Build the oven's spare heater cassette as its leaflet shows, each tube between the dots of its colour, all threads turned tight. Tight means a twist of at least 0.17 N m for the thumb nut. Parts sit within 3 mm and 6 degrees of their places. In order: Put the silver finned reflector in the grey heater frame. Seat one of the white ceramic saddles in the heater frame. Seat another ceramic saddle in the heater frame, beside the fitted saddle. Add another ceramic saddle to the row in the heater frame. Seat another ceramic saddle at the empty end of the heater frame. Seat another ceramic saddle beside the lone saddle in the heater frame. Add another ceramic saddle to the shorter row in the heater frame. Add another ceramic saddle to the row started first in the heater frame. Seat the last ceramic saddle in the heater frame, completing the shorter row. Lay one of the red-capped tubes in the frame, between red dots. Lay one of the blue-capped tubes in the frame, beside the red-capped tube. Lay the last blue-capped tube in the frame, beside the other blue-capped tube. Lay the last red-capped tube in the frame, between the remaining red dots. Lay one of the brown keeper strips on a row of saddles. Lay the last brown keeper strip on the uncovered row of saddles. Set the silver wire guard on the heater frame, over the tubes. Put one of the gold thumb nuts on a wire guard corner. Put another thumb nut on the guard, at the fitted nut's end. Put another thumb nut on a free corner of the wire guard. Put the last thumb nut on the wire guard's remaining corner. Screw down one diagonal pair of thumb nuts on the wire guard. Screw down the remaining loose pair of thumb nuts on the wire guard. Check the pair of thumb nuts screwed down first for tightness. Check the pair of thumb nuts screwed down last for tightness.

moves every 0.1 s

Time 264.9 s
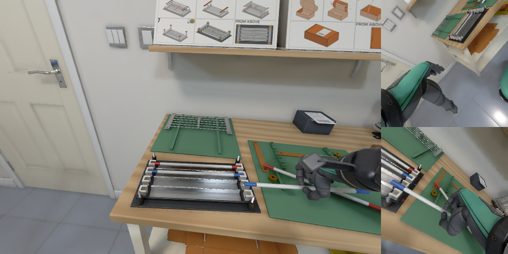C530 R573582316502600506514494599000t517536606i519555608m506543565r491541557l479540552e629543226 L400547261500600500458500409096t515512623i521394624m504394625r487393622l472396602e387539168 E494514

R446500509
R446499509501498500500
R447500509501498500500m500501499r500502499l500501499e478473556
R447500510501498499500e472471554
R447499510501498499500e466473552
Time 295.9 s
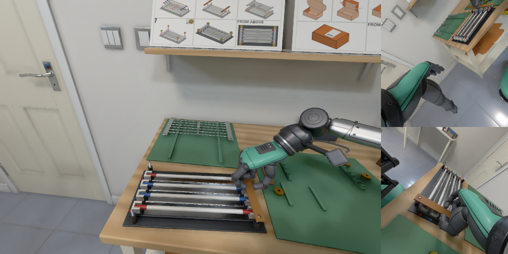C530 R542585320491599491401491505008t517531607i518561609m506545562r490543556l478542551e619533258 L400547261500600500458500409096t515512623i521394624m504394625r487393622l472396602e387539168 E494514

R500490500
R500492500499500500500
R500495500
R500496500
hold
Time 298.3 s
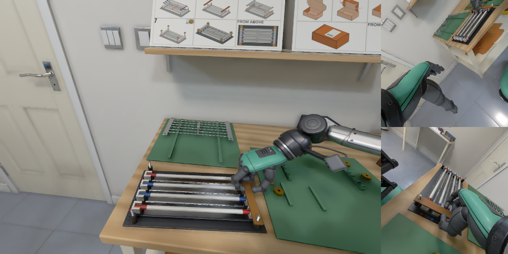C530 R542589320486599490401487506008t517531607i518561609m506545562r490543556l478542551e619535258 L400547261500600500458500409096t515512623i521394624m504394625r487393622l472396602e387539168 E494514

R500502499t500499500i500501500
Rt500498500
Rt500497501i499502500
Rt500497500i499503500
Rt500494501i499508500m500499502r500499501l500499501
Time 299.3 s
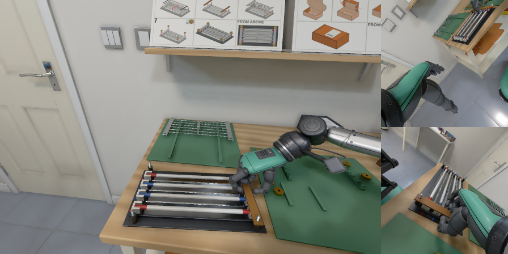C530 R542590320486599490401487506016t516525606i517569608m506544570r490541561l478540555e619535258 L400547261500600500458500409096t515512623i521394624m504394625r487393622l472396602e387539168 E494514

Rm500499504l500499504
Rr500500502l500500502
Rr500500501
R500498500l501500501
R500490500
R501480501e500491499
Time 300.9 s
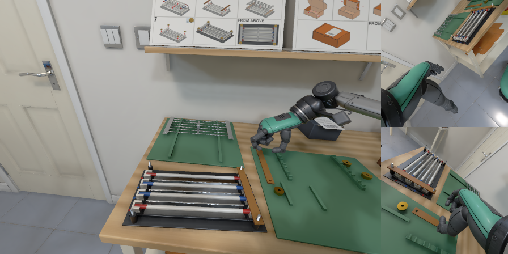C530 R566579350493600499401493514017t517524606i517570608m506543574r490540566l479539560e610531270 L400547261500600500458500409096t515512623i521394624m504394625r487393622l472396602e387539167 E494514

R509526511502503498500
R503522503502502499500
R500513500
hold
hold
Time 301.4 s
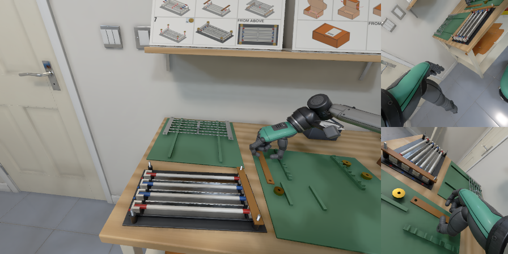C530 R568588353495600501402495517017t517524606i517570608m506543574r490540566l479539560e609534271 L400547261500600500458500409096t515512623i521394624m504394625r487393622l472396602e387539168 E494514

hold
hold
R500507498500500499500
R500514497
R500518497e501502499
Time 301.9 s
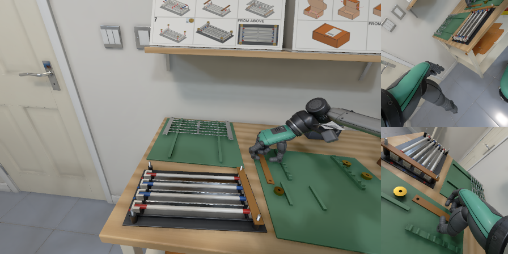C530 R568591352496600501402496517017t517524606i517570608m506543574r490540566l479539560e610535271 L400547261500600500458500409096t515512623i521394624m504394625r487393622l472396602e387539168 E494514

R500517499
R499510500
hold
hold
Rt500502501i500497500
Rt500504501i500495500
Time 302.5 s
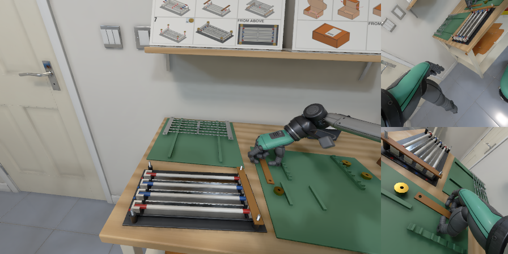C530 R568595352496600501402496517017t517524606i517569608m506543574r490540566l479539560e610535271 L400547261500600500458500409096t515512623i521394624m504394625r487393622l472396602e387539168 E494514

hold
Ri501495500
R500502500t501503500i501495500
Ri501495500
Rt500503500i500495500
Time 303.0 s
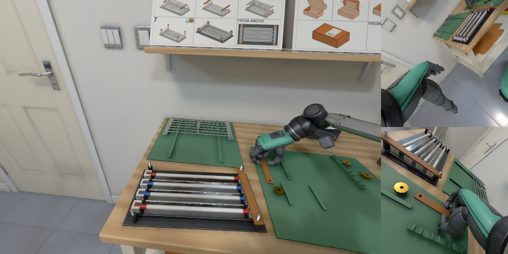C530 R568595352496600501402496517008t517529606i518561608m506543574r490540566l479539560e610535271 L400547261500600500458500409096t515512623i521394624m504394625r487393622l472396602e387539168 E494514

Rt500499501i500499500
Rt500501500i500498499l500500499
Rt501503499i501496498m500500497r500500497l500500497
R500501499t501505498i501495497
R500498499m500500497r500500497
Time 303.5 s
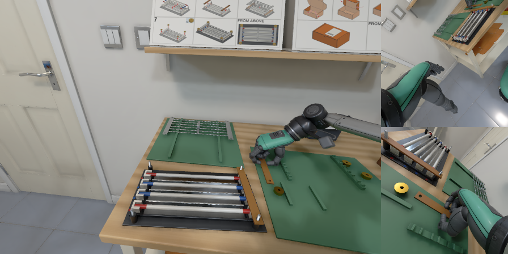C530 R568595352496600501402496517007t518530606i518561608m507543572r490540563l479539557e610535271 L400547261500600500458500409096t515512623i521394624m504394625r487393622l472396602e387539168 E494514

R500493500i501494497m500500497r500500497l501501497
R500483500t500503498m500500497
R498475499m500500497r500500497
R490470496500500499500m500500497r500501497l500500498
R480470493
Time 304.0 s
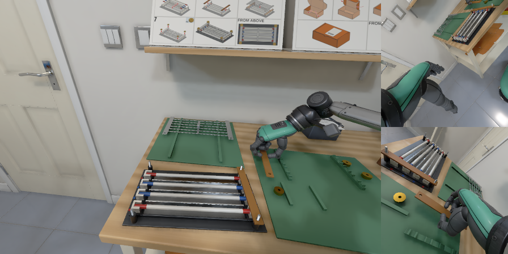C530 R565585351496600501402496517007t518531607i518561608m507543567r490540559l479540554e610533270 L400547261500600500458500409096t515512623i521394624m504394625r487393622l472396602e387539168 E494514

R465479489500499500500m500500497r500501497l500500498e499490500
R454492485500498500500e497492502
R448499483e495493504
R448501482500498500500m500501498r500501499l500501499e494495505
R448500482e491494508
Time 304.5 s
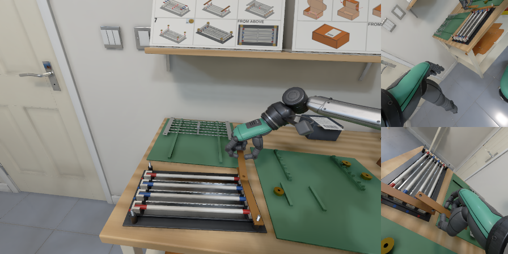C530 R541582344497600501401497514007t518531607i518561608m507544564r490541557l478541552e608529271 L400547261500600500458500409096t515512623i521394624m504394625r487393622l472396602e387539168 E494514

R448499483500498501500
R448499483500498500500t499503497m500501499r499501499l500501499
R448500483500498500500
R448500483e480491514
R449500483500499501500e478490514
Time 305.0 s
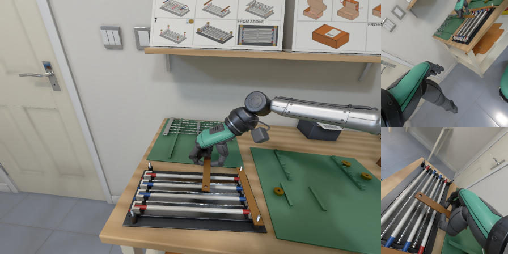C530 R514582336497600501401497511008t518531606i518561608m507545563r490542556l478542551e600526277 L400547261500600500458500409096t515512623i521394624m504394625r487393622l472396602e387539168 E494514

R449500483500498501500e475491515
R449500482500498500500e473493515
R448500483500498500500e469492515
R448498483e467492514
R449500483501499500500e464492513
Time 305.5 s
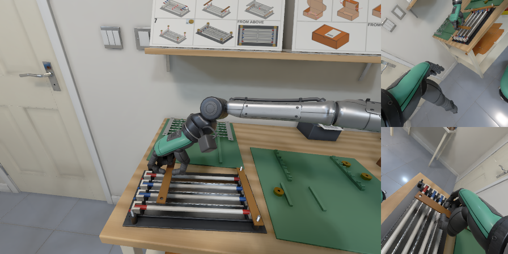C530 R489581328497600500400497508008t518531606i518562608m507545563r490542556l478542551e585521285 L400547261500600500458500409096t515512623i521394624m504394625r487393622l472396602e387539168 E494514

R452500484500499500500e465494511
R463500489500498501500e472497508
R477503492500498501500e482500505
R489502496
R496501498
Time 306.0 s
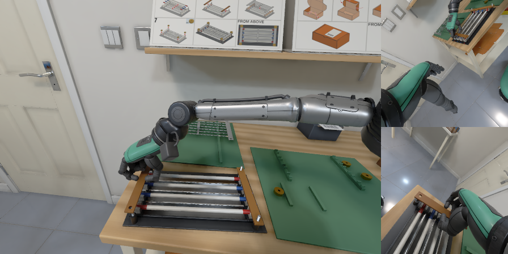C530 R473582323496600500400496506008t518531606i518562608m507545563r490542556l478542551e573520289 L400547261500600500458500409096t515512623i521394624m504394625r487393622l472396602e387539168 E494514

R499500499
hold
hold
hold
R500500500
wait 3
R500497501499498502500
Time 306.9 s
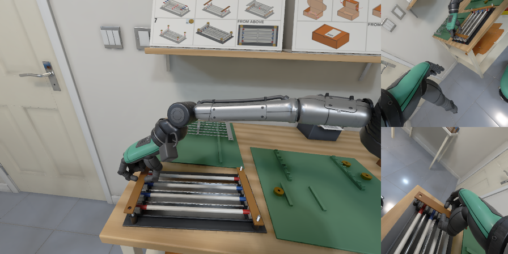C530 R472582323496600500400496505008t518531606i518562608m507545563r490542556l478542551e573520289 L400547261500600500458500409096t515512623i521394624m504394625r487393622l472396602e387539168 E494514

R501496502497497504500
R502500502498498503500
R501504501
R500506499501500500500
R500506499
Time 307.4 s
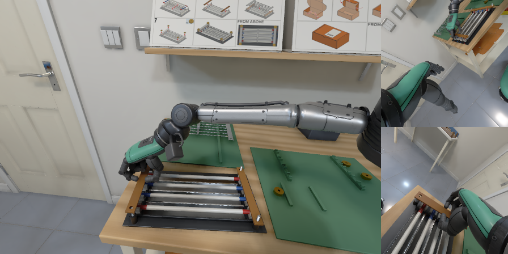C530 R472584323493600499400493503008t518531606i518562608m507545563r490542556l478542551e574523290 L400547261500600500458500409096t515512623i521394624m504394625r487393622l472396602e387539168 E494514

R500506500t498503497r500501500
R500505500
R500503500
hold
hold
hold
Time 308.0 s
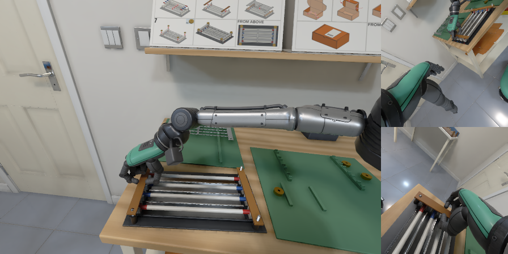C530 R472585324493600499400493503008t518531606i518562608m507545563r490543556l478542551e574524290 L400547261500600500458500409096t515512623i521394624m504394625r487393622l472396602e387539168 E494514

R502502499501501501500
R502504499501503502500
R502507499501503501500
R501508500t499502500i501495498
R501506500t500500499i500498499
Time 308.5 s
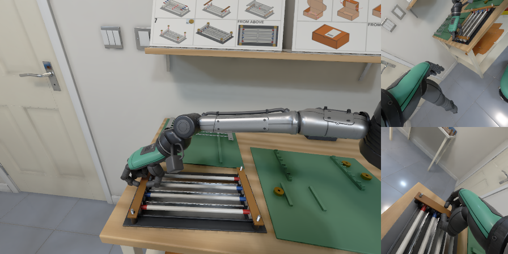C530 R473588323492600500401491506007t517531606i518562608m507545563r490543556l478542551e575524290 L400547261500600500458500409096t515512623i521394624m504394625r487393622l472396602e387539168 E494514

Rt500499500i500501500
Rt501498500
Rt500497501i500502500
Rt500496501i499504500m500500501r500500501l500500501
Rt499496500i499505499m500499503r500499502l500499502
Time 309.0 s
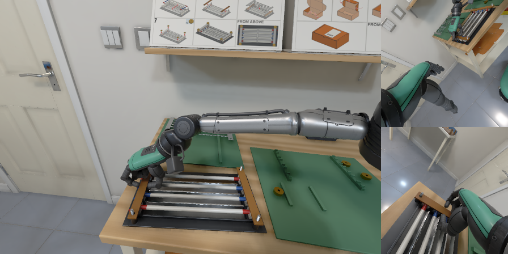C530 R473589323492600500401492506013t517528606i517566608m507545563r490543557l478542551e575525290 L400547261500600500458500409096t515512623i521394624m504394625r487393622l472396602e387539168 E494514

Rt500497500m500499506r500497504l500499503
Rm500500506r500497504l501498505
Rm500500506r500499506l501499503
Rm500500505l501498504
Rm500499504r500500504l501499503
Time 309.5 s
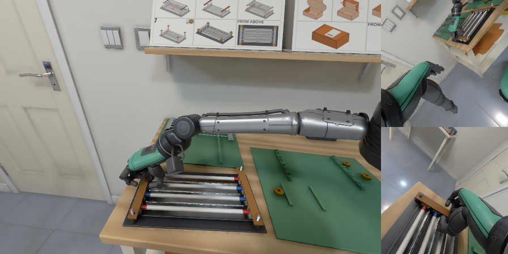C530 R473589323492600500401492506016t517525606i517569608m507544572r490540564l478539557e575525290 L400547261500600500458500409096t515512623i521394624m504394625r487393622l472396602e387539168 E494514

Rm500499503
Rr500500502l500500502
hold
R500498500l500500501
R500489500e500491498
R500478500
R500473499
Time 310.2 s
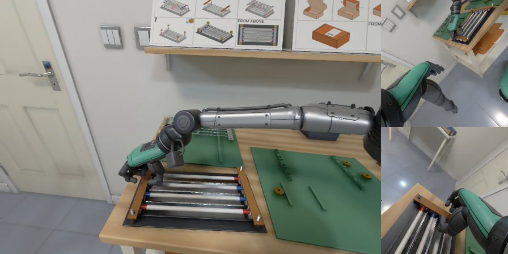C530 R473584323491600500401491506015t517525606i517569608m507543574r490540566l478539560e575522289 L400547261500600500458500409096t515512623i521394624m504394625r487393622l472396602e387539167 E494514

R500475499
R500485500
R500494500
R500499500
hold
B500500501
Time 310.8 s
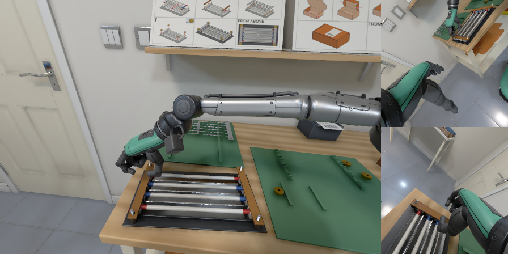C530 R473577323491600500401491506015t517525606i517569608m507543574r490540566l478539560e576519288 L400547261500600500458500409096t515512623i521394624m504394625r487393622l472396602e387539168 E494514

B502499511
B506498529
B510497547
B512497557
B512497557
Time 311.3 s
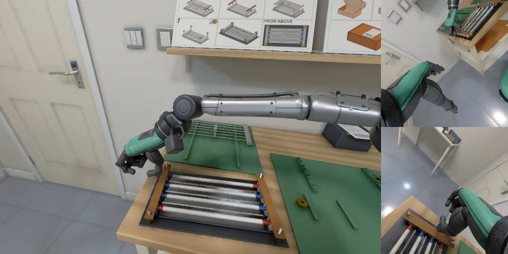C530 R473577323491600500401491506015t517525606i517569608m507543574r490540566l478539560e576520288 L400547261500600500458500409096t515512623i521394624m504394625r487393622l472396602e387539167 E494514

B510497548
B506498531
hold
hold
hold
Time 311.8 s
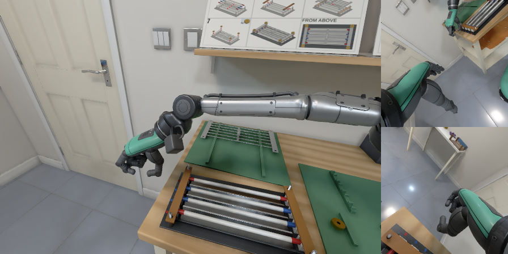C530 R473577323492600500401492506016t517525606i517569608m507543574r490540566l478539560e576520288 L400547261500600500458500409096t515512623i521394624m504394625r487393622l472396602e387539168 E494514

hold
hold
Ri500501501
Rt501496507i499506509
Rt501484516i497519517
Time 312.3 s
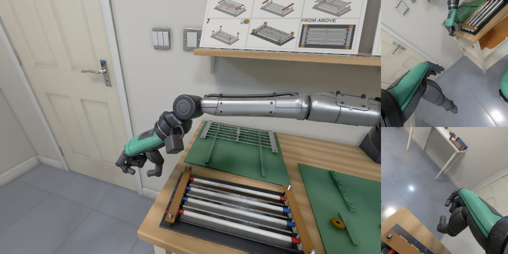C530 R473577323491600500401491506017t517525608i517570610m507543574r490540566l478539560e576520288 L400547261500600500458500409096t515512623i521394624m504394625r487393622l472396602e387539168 E494514

Rt500472517i498531515
Rt498469510i500526507
Rt498478502
Rt498489499i501507498
Rt499495499
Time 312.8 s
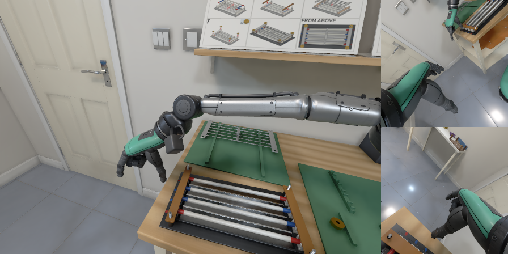C530 R473577323491600500401491506068t516490624i515602624m507543574r490540566l478539560e576520288 L400547261500600500458500409096t515512623i521394624m504394625r487393622l472396602e387539168 E494514

hold
Ri500501500
hold
hold
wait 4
R508499507500507500500t500509502i500489502
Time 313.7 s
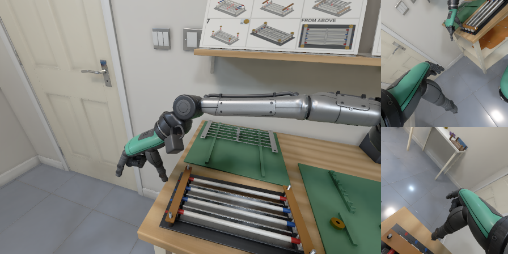C530 R473577323491600500401491507071t515488623i515605624m507543574r490540566l478539560e576520288 L400547261500600500458500409096t515512623i521394624m504394625r487393622l472396602e387539168 E494514

R518500516499515499500t500515502i500483502
R529499526499523499500t500515501i500484501
R536500532499529498500t500511500i500488500e514478487
R540500536499533498500t500509499i500489500e511473485
R541500537499533498500t500511500i500495500e506474486
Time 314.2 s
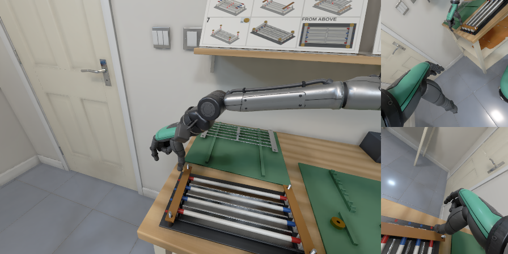C530 R490577338494600501414494551041t515507624i515583626m507543574r490540566l478539560e582511283 L400547261500600500458500409096t515512623i521394624m504394625r487393622l472396602e387539168 E494514

R541498538499533498500t500510500i500495500e506484490
R541499537499534498500t500504500i500496500e507496495
R540500538499534498500t500502500e509505498
R540499539500534498500i500498500e507511502
R540500538499534498500t500506499i500494499m500500499r500500499l501500499e500508504
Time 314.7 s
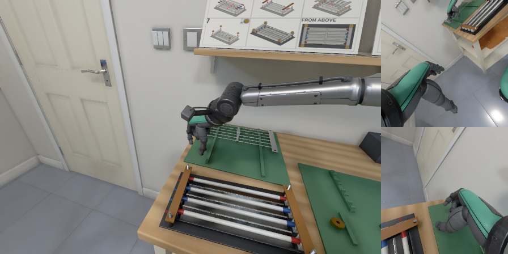C530 R511577357497600501458498591031t515514625i515578625m507543574r490540566l478539560e586510281 L400547261500600500458500409096t515512623i521394624m504394625r487393622l472396602e387539167 E494514

R541499538499533498500t500499500i500499500m500501500r500499500l501500500e495505505
R540500537499531498500t500501500i500501500r500500501e492507507
R540502537500528498500m500500501r500500501
R540503537500522498500
R540503538500516499500
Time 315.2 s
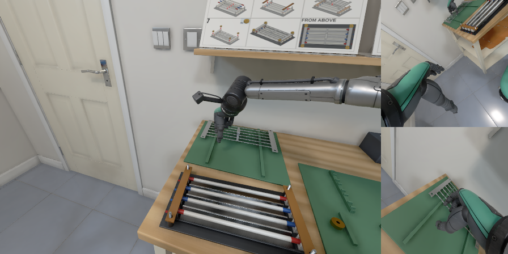C530 R533578376500600500504500600030t515516624i515578625m507544575r490540566l479539560e583513284 L400547261500600500458500409096t515512623i521394624m504394625r487393622l472396602e387539167 E494514

R541503537500514499500
R540503537500514499500
R539503537500513500500e481517511
R537504535501512500500e477519513
R531503529501510500500e476519511
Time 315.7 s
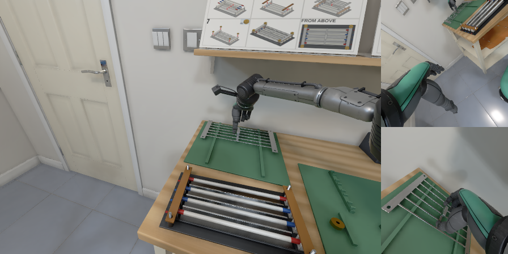C530 R554580394500600500527500596030t515516624i515578625m507543575r490540566l479539560e575522289 L400547261500600500458500409096t515512623i521394624m504394625r487393622l472396602e387539168 E494514

R522502520500508499500
R511501511
hold
R500500500501500500500
hold
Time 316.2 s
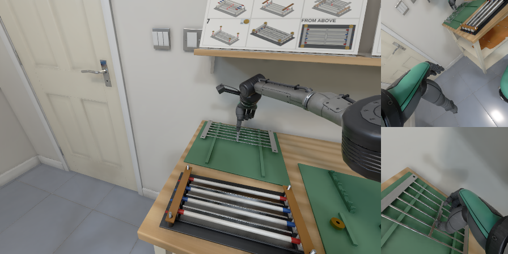C530 R558580398500600500532500595030t515516624i515578625m507543575r490540566l479539560e569527292 L400547261500600500458500409096t515512623i521394624m504394625r487393622l472396602e387539168 E494514

hold
hold
R501504499501500499500
R503510498
R503514498501500500500
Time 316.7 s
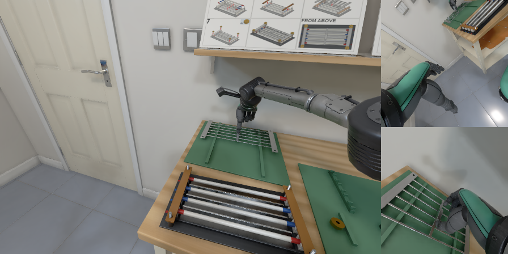C530 R559583398501600501532499595030t515516624i515578625m507543575r490540566l479539560e571527291 L400547261500600500458500409096t515512623i521394624m504394625r487393622l472396602e387539168 E494514

R501514500
R499509500
hold
hold
Rt500503500i500498500
Rt500506500i500495500
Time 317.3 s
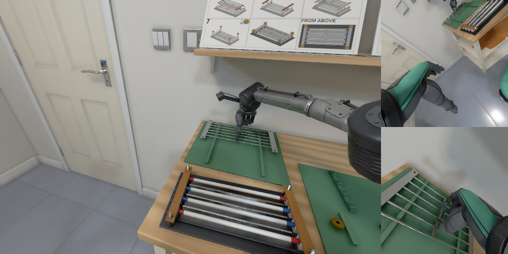C530 R558586398500600501532499595029t515516624i515578625m507543575r490540566l479539560e572529291 L400547261500600500458500409096t515512623i521394624m504394625r487393622l472396602e387539168 E494514

hold
Rt500505500i500495500
Rt500499500i500495500
hold
Ri500495500
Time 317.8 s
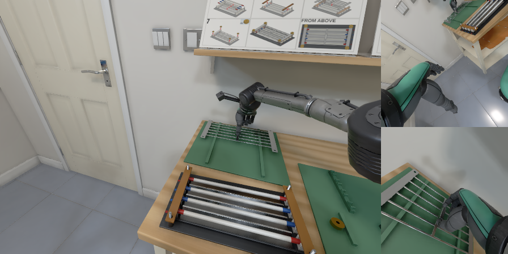C530 R559586398500600501532499595022t515520625i515570625m507543575r490540566l479539560e572529291 L400547261500600500458500409096t515512623i521394624m504394625r487393622l472396602e387539168 E494514

Rt500503500i500498500
Rt500508499i500495499m500500498r500500498l500500499
Rt501512498i501492498m500500497r500500497l500500497
R500498500i501491498m500500497
R500491499t501511498i501490498m500500497r500500497
R499483496m500500497r500500497l501501497
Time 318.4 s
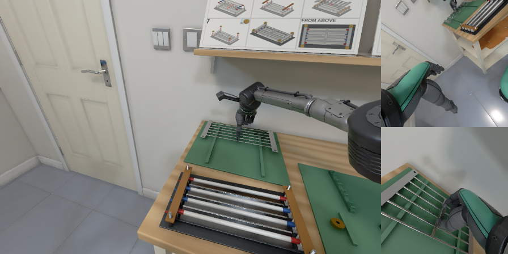C530 R558585397500600501532499595019t515522624i516569625m507543571r490540563l479539557e572528291 L400547261500600500458500409096t515512623i521394624m504394625r487393622l472396602e387539167 E494514

R496482483m500500497
R491485468m500500497r500500497
R487489456m500500497r500500497l500500498
R485490451500500499500
R484491448m500500497r500501497l500500498e533487480
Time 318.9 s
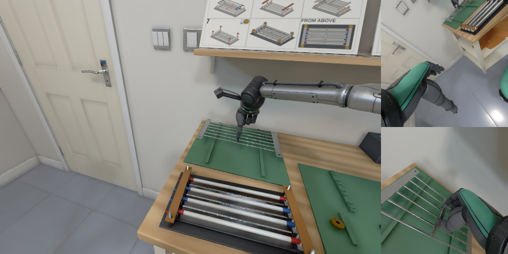C530 R553579382501600502532498595019t515522624i515569625m507544567r490540559l479540553e586516283 L400547261500600500458500409096t515512623i521394624m504394625r487393622l472396602e387539168 E494514

R484491448e530493481
R484492449
R485494449t500510498m500501498r500501499l500501499
R486496448499499500500
R487497447499498500500
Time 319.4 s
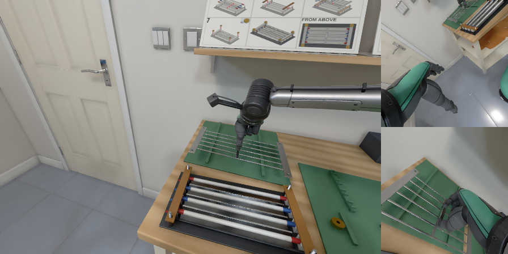C530 R545575358501600502532497595019t515522624i515569625m507544564r490541557l479540552e599513274 L400547261500600500458500409096t515512623i521394624m504394625r487393622l472396602e387539167 E494514

R487498447499498500500m500501499r499501499l500501499e514494485
R487498447499498500500e514495485
R488499448499498500500e511496487
R488500448499498500500e509497489
R488499449499498500500e505496491
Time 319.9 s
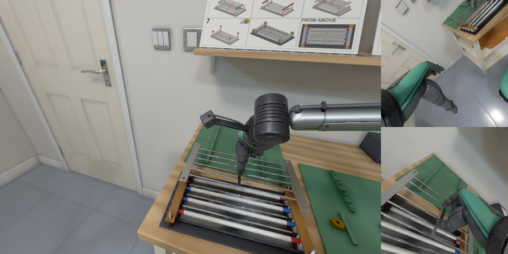C530 R538575329500600502528498596020t515522624i515569625m507545563r490542556l478542551e606511266 L400547261500600500458500409096t515512623i521394624m504394625r487393622l472396602e387539168 E494514

R488498451499498500500e503496493
R491499461e502496495
R494499473499499499500
R497500485
R498499494
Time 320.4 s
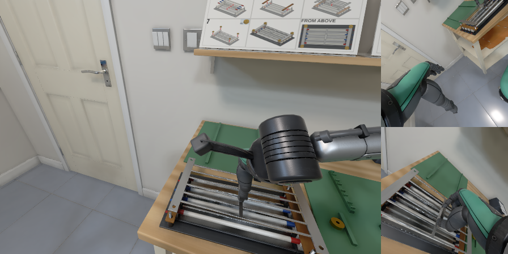C530 R533575311501600502526498597020t515522624i515569625m507545563r490542556l478542551e607509264 L400547261500600500458500409096t515512623i521394624m504394625r487393622l472396602e387539168 E494514

R499499498
hold
hold
hold
hold
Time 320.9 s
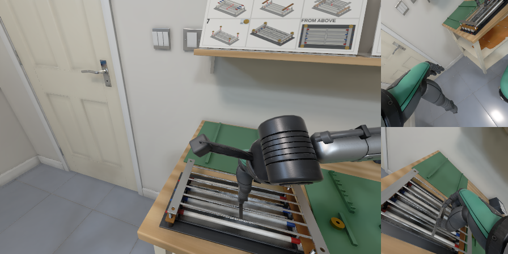C530 R533575311501600502526498597020t515522624i515569625m507545563r490542556l478542551e607509264 L400547261500600500458500409096t515512623i521394624m504394625r487393622l472396602e387539168 E494514

E492506
E471520
E446536
E433545
E443538
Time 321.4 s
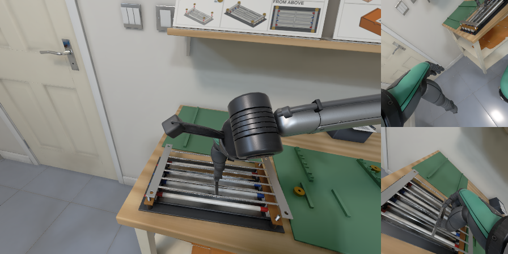C536 R518572316501600502510498599020t515522624i515569625m507545563r490542556l478542551e599507281 L395545245500600500473500404096t515512623i521394624m504394625r487393622l472396602e397536151 E485520

hold
hold
hold
hold
hold
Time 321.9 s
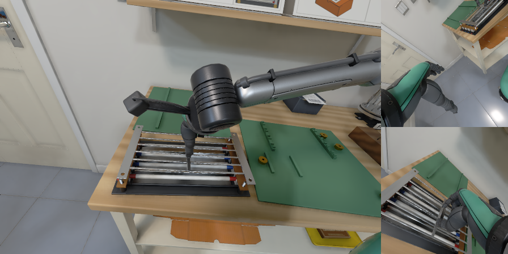C540 R507571318501600502498498600020t515522624i515569625m507545563r490542556l478542551e591505293 L393543233500600500485500401096t515512623i521394624m504394625r487393622l472396602e406535140 E478525

hold
R499498500
R496498500499499501500
R493498500499499502500
R495501500
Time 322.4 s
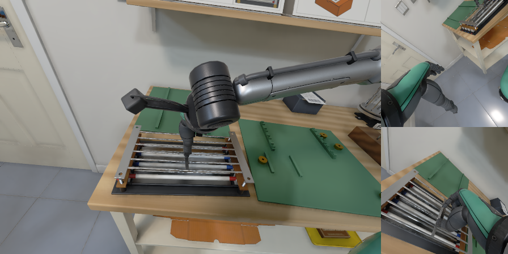C540 R506570318499600501498499600020t515522624i515569625m507545563r490542556l478542551e591505294 L393543233500600500485500401096t515512623i521394624m504394625r487393622l472396602e406535140 E478525

R498504500
R500505500
R500505499
R500505499
R500505500
